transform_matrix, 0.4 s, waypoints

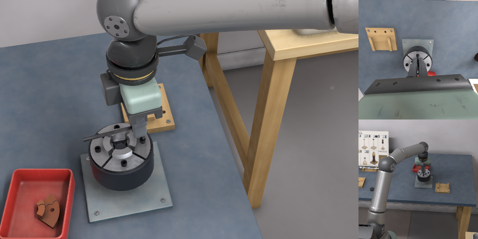R 572 -249 146, 0 1 -100, -9 100 1, 4. Camera 638 256 768, -16 -62 -77, -97 24 1
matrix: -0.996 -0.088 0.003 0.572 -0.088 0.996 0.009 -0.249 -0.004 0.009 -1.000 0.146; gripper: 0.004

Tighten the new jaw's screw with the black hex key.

matrix: -0.537 -0.844 -0.005 0.570 -0.844 0.537 0.007 -0.245 -0.003 0.008 -1.000 0.146; gripper: 0.000
